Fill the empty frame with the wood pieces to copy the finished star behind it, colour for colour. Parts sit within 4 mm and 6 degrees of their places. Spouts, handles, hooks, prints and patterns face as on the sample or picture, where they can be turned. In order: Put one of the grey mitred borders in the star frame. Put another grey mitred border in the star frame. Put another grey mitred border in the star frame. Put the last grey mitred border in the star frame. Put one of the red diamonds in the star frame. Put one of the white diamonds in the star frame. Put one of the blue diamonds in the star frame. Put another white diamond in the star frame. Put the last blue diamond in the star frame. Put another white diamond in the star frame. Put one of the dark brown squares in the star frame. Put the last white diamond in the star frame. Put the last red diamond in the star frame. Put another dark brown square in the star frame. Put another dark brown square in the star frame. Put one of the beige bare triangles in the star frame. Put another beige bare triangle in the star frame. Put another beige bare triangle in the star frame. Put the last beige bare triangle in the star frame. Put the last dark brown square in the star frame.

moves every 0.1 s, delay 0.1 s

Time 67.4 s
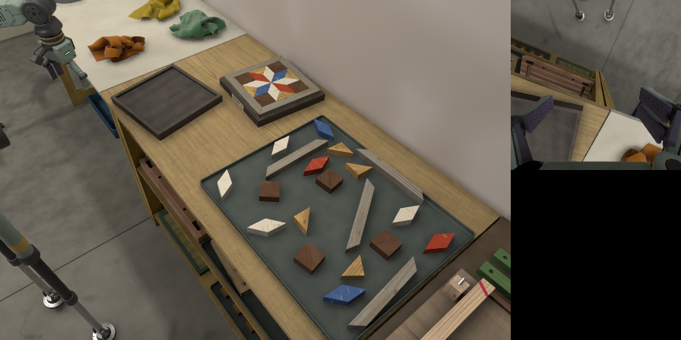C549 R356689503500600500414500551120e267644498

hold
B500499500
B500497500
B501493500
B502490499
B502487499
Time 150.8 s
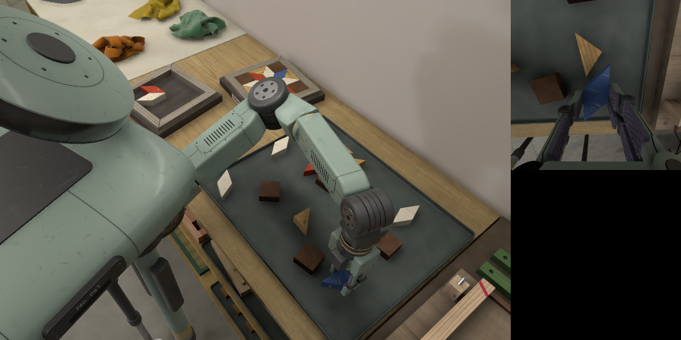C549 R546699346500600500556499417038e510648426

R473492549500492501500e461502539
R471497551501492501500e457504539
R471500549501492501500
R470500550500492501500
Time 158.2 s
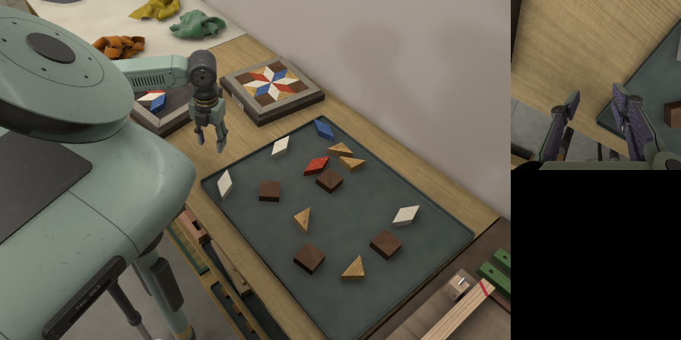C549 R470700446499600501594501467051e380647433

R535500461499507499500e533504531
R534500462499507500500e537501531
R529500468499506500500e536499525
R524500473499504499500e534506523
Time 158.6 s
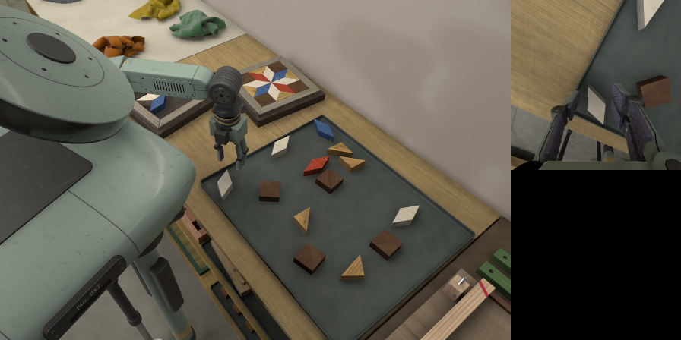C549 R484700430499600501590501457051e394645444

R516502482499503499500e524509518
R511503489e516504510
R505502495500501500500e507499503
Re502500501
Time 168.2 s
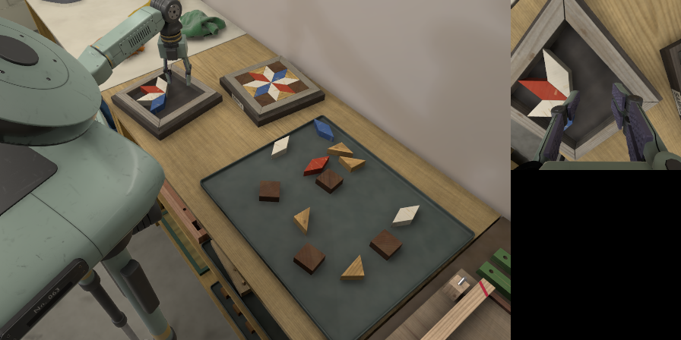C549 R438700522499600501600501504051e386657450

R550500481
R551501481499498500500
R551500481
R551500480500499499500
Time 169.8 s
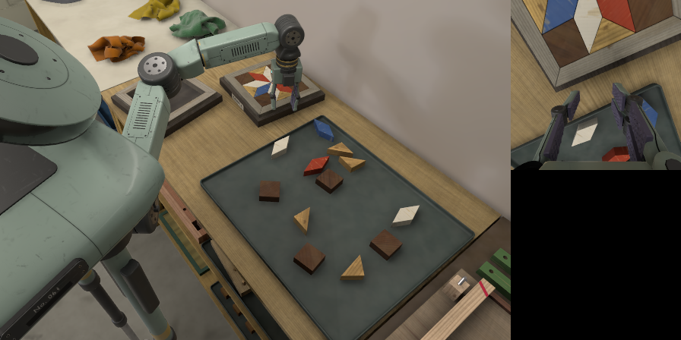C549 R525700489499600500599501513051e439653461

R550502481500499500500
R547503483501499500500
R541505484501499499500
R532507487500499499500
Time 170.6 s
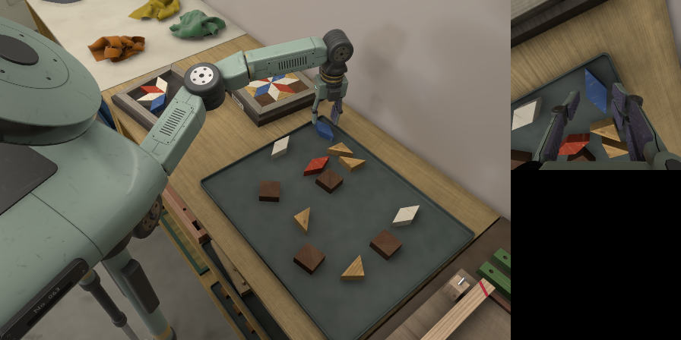C549 R554705478499600500599501515051e468656453

hold
hold
R500506499500499500500
R500512499
R499516499
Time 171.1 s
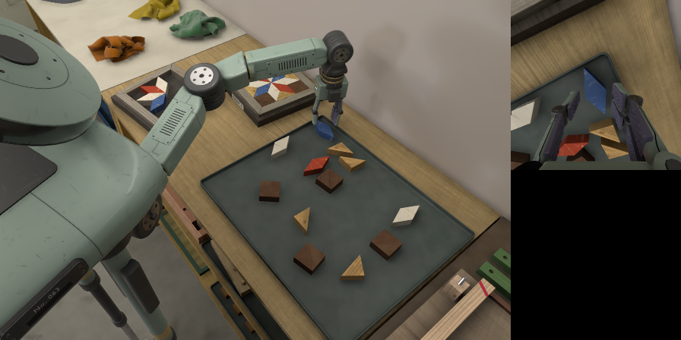C549 R554706478500600500599500516051e468657454

R500515500
R500511500
R500505499
R500502500
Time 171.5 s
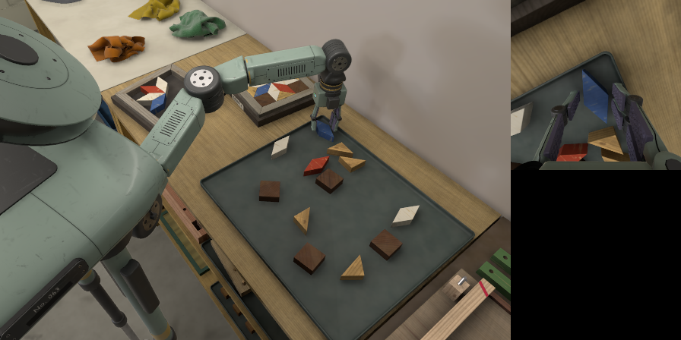C549 R554712477500600500599500516051e467660455

hold
hold
R500500499500500500460
R500500499500500500460
R500500500500500500460
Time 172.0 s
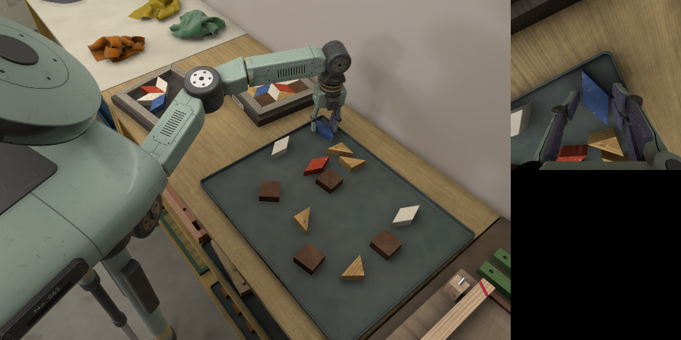C549 R554712477500600500599500516051e467660455

R500500500500500500460
R500500500500500500460
hold
hold
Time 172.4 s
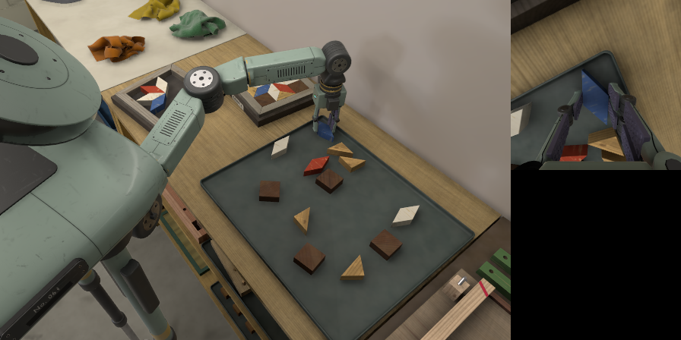C549 R554712477500600500599500516039e467660455

hold
hold
hold
R500490500
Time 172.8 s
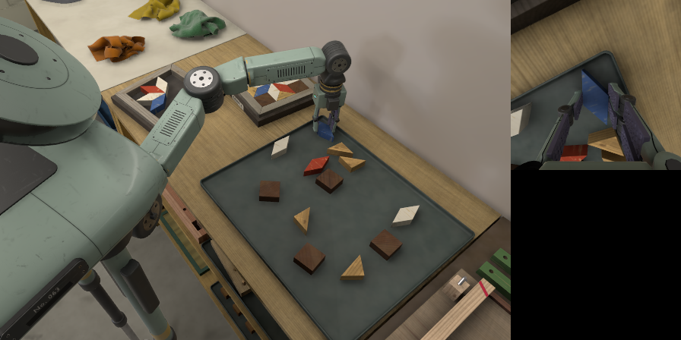C549 R554712477500600500599500516038e467660455

R498480501
R491468504500502500500
R480464509500504500500
R465471514500507500500e471490509
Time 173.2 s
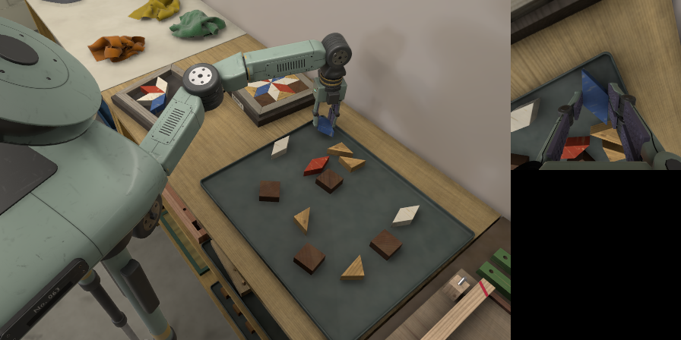C549 R552705478500600500599500515038e466656454

R455483519500510500500e459494512
R449492522500511501500e454497512
R448496522499511501500
R447499521499511501500
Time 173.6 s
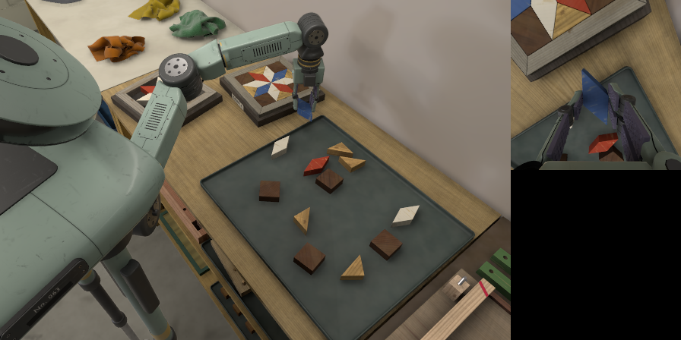C549 R535696486500600501600500502038e450652459

R448500521500511500500
R449500522500511500500
R447500522500511501500
R448500522499511501500
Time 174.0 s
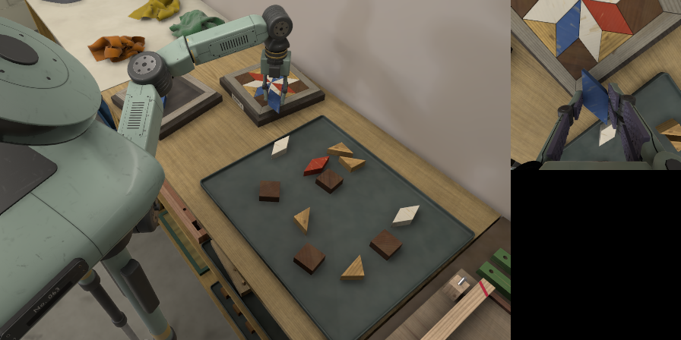C549 R512695495500600501599500485038e430653461

R448500522500511501500
R447500522500511500500
R448500521500511500500
R448499522500511501500
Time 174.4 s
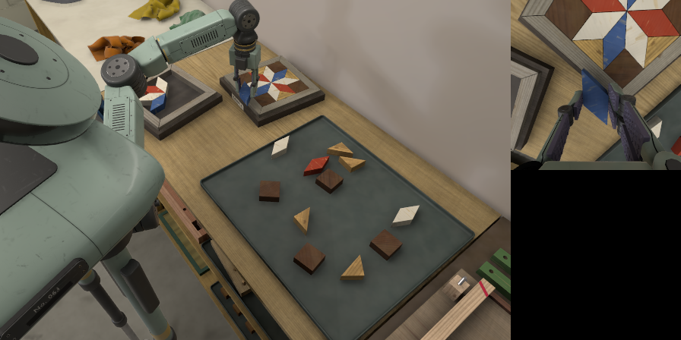C549 R490695504500600500595500469038e413654460

R449499522500511501500
R448500522500511500500
R448500521500511500500
R447500522500511501500e479495490
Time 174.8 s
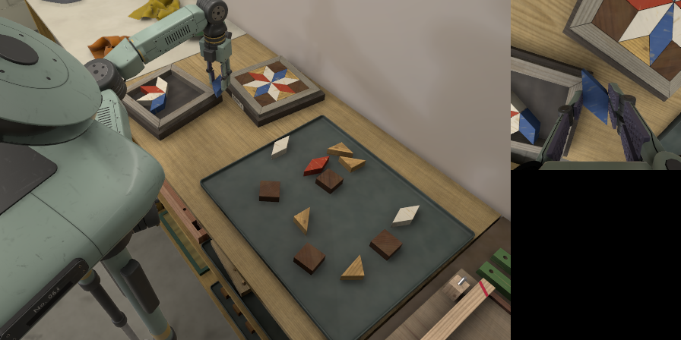C549 R467695514500600500589500454038e401656457

R449500522500511501500e482493489
R449502521500511500500
R449504521500510500500
R456507518501509501500
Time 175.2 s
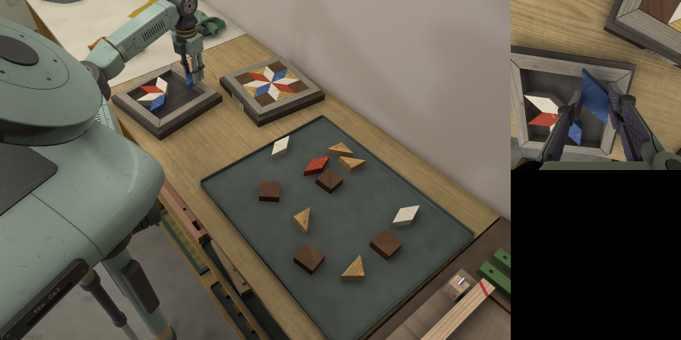C549 R445695523500600500580500440038e392655453

R466509514501508501500
R478512510
R491513505500502500500
R497508501
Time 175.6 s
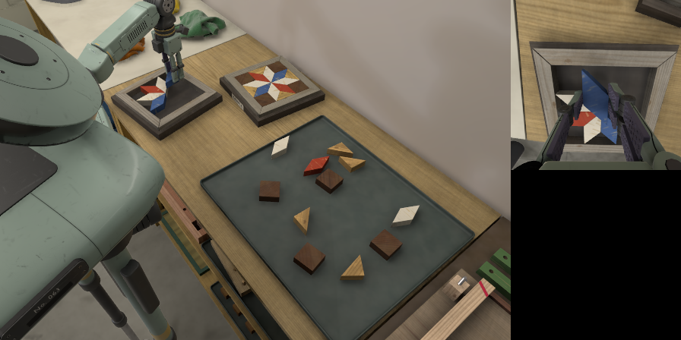C549 R430699530500600500573500432038e388657452

R499502500
hold
hold
R501502500
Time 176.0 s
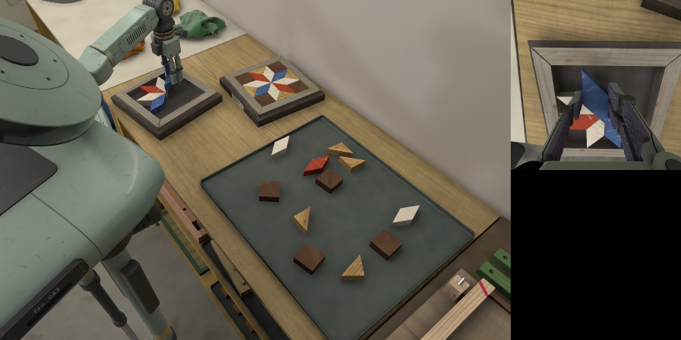C549 R429701530500600500572500431038e388658452

R501504500
R500506500
R500507500
R500511500
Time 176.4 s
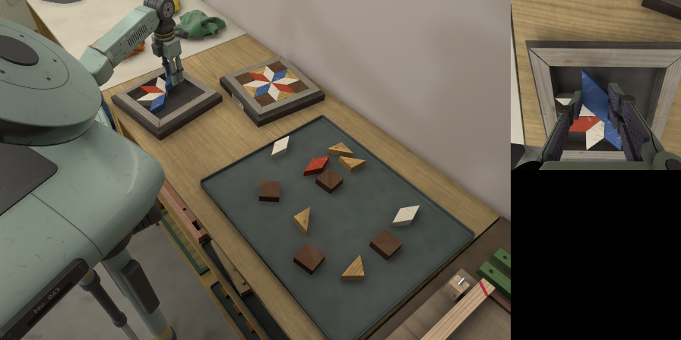C549 R429703530500600500572500431038e387659452

R500514500
R500512500
R500507500
R500504500
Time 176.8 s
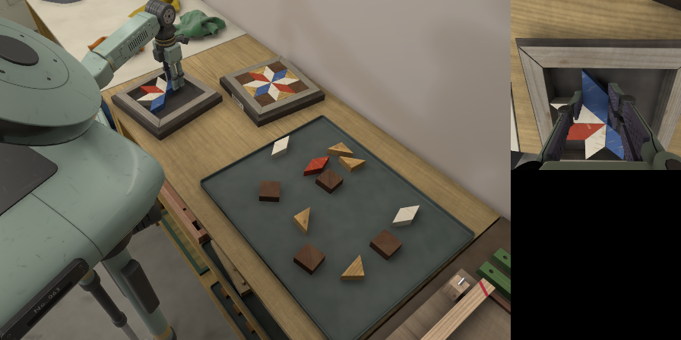C549 R429708530500600500572500431038e386661452

R500503500
hold
hold
R500500500500500500510
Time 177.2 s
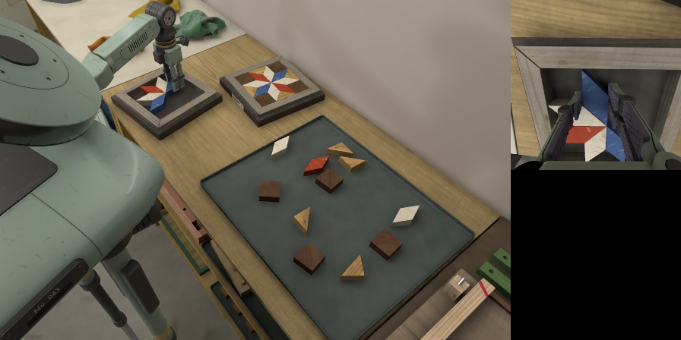C549 R429709530500600500572500431038e386662452

R500500500500500500506
hold
hold
hold
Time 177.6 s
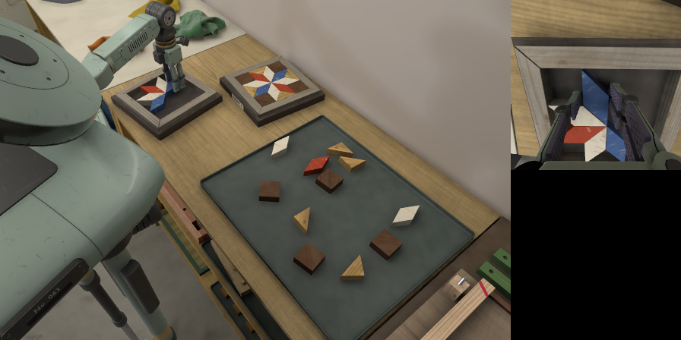C549 R429709530500600500572500431044e386662452

hold
R500491500
R503482498500501500507
R515479488
R529482477500502500500
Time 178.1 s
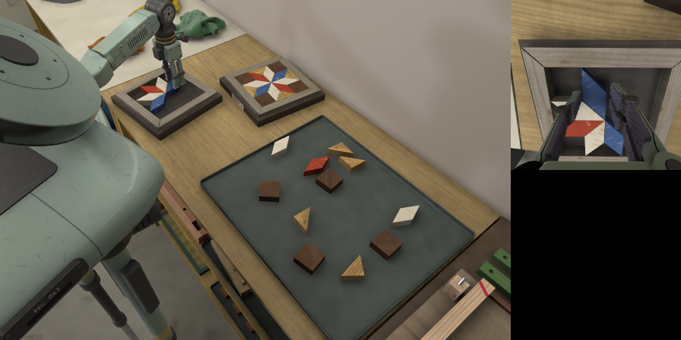C549 R430704529500600500572500431046e387660452

R539488470500503500500
R543494467500503500500
R544498465499503500500
R545500465499504500500
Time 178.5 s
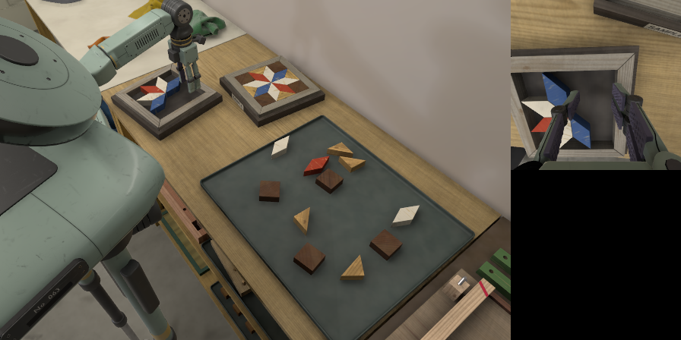C549 R446700516499600501569501428051e387657451

R544500466499504500500
R545500465499503499500
R544500465500503499500
R544501466500503500500
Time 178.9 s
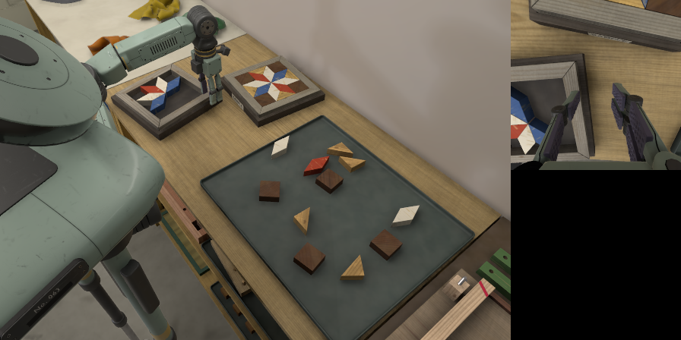C549 R465700501499600501565501424051e390655452

R545501466499503500500
R543500467499503499500
R544500466499504499500e526500510
R545500465500504500500
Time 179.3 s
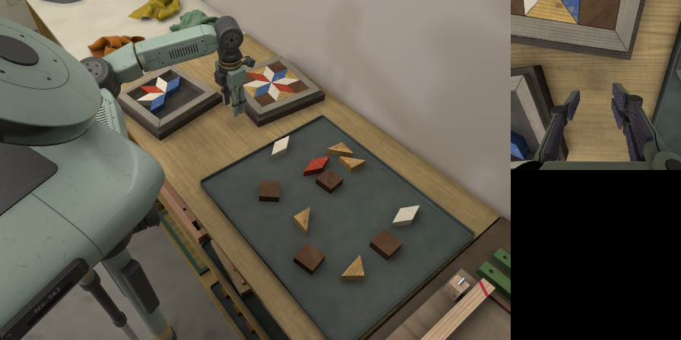C549 R484700486499600501562501421051e399653455

R543501466500503500500
R544501465499503499500
R543501467499503499500
R542503467500503500500
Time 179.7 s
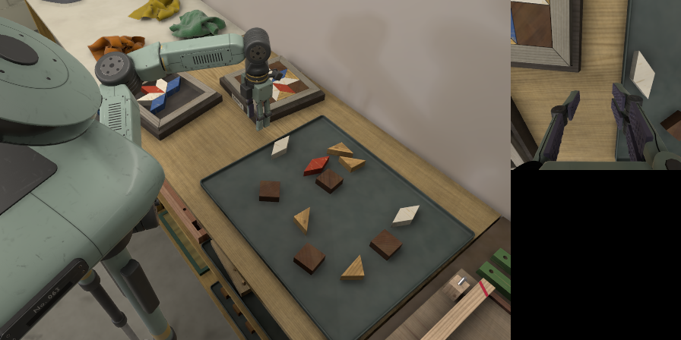C549 R503700471499600500558500418051e413651459

R537505471500503500500
R530506476
R520509485500502499500
R511510492
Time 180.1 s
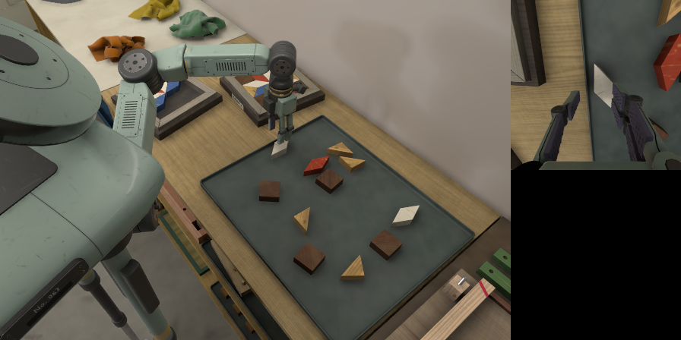C549 R518702460499600500555501416051e427650460

R504506497
R501502499
hold
hold
R500505500
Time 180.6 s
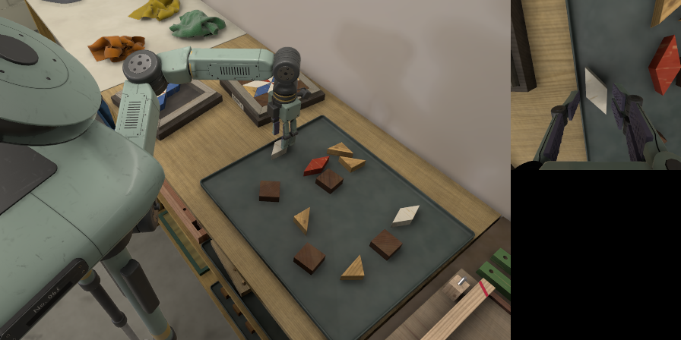C549 R520705458500600501554501416051e430652461

R500511499
R500515499
R500515500
R500511500
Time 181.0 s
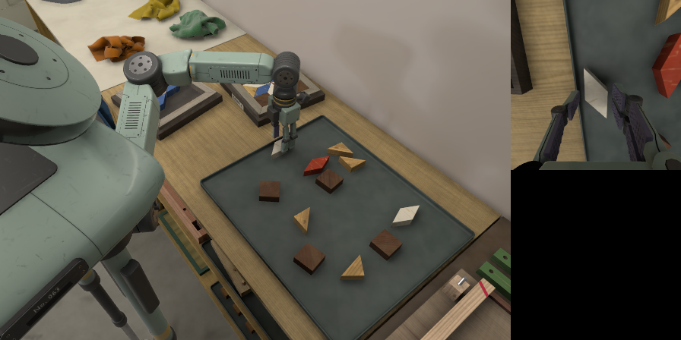C549 R520709458500600501554501416051e430653461

R500505500
R500502500
hold
R500500500500500500460
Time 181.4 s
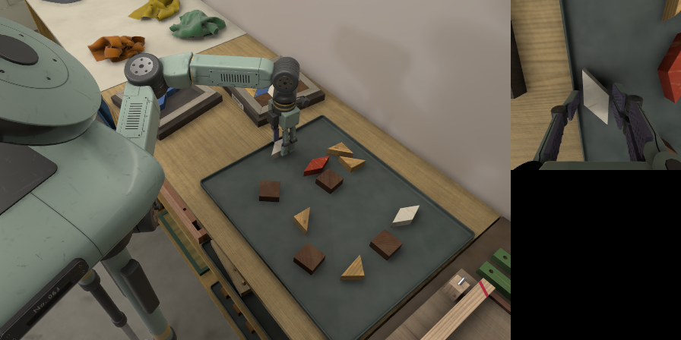C549 R520712458500600501554501416051e429655462

R500500500500500500460
R500500500500500500460
R500500500500500500460
R500500500500500500461
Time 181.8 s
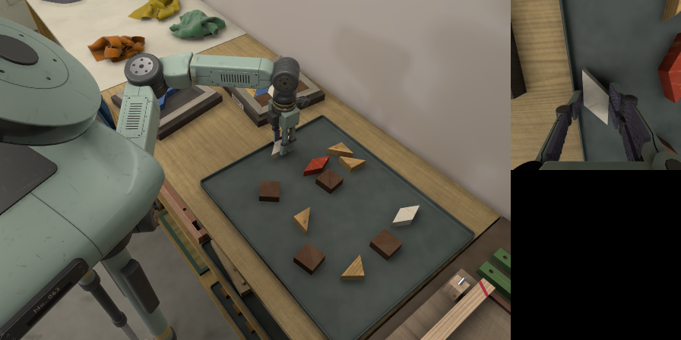C549 R520712458500600501554501416039e429655462

hold
hold
hold
hold
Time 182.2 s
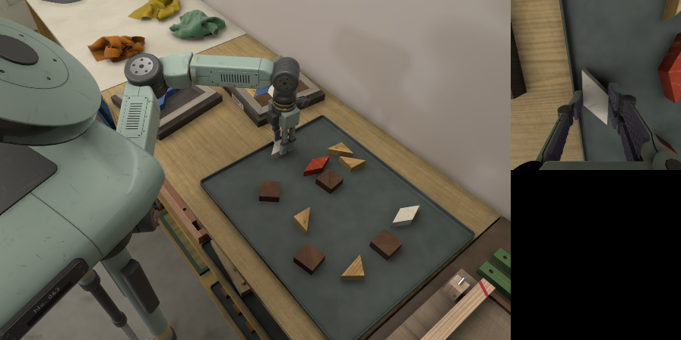C549 R520712458500600501554501416038e429655462

hold
R500491500
R499481501
R493470505500501500500
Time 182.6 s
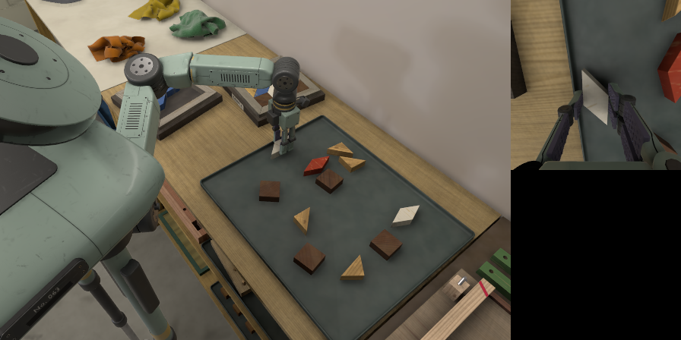C549 R520711458500600500554500416038e429654462

R485465511499503500500
R473471521500505500500
R463482528500507501500
R459491532500507501500e467507498
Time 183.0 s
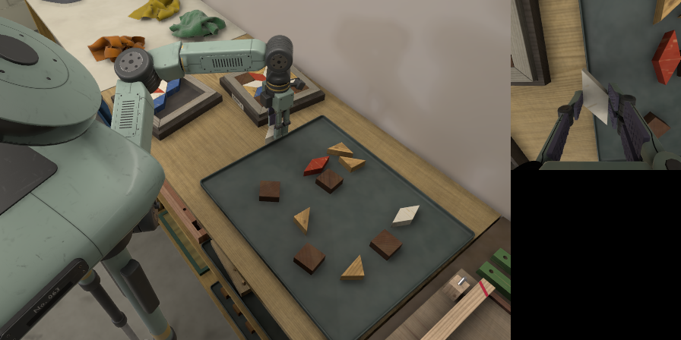C549 R513698463500600500550500414038e424649460

R458496533500508500500e466510497
R457499534500508500500
R456499533500508501500
R457500532500508501500
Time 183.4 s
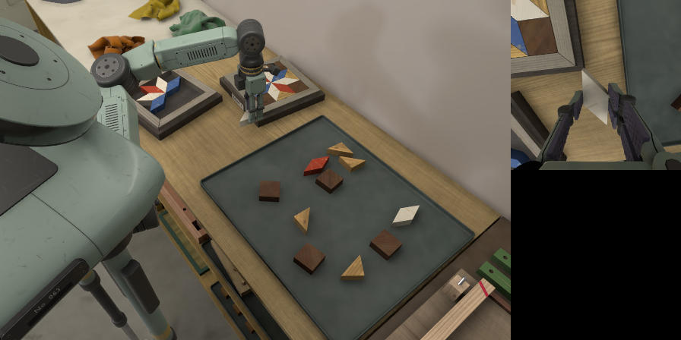C549 R495695477500600500540500408038e409652458

R456501534500508501500
R456500534500508500500e474499490
R457500533501508500500e477492488
R457499533501508500500e480494489
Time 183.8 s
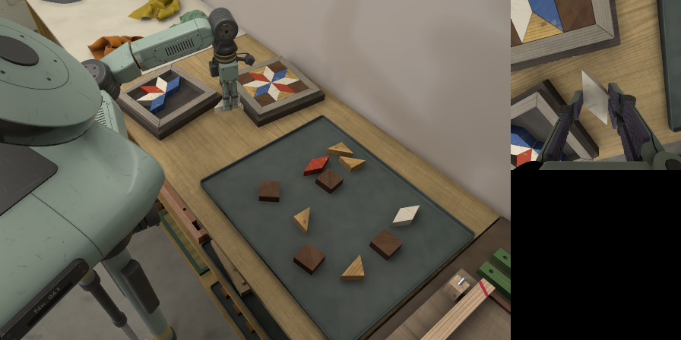C549 R476695492500600499529499404038e397654455

R458499532500508500500e484502493
R457500533500508501500
R457501533501508501500
R459502532501508500500
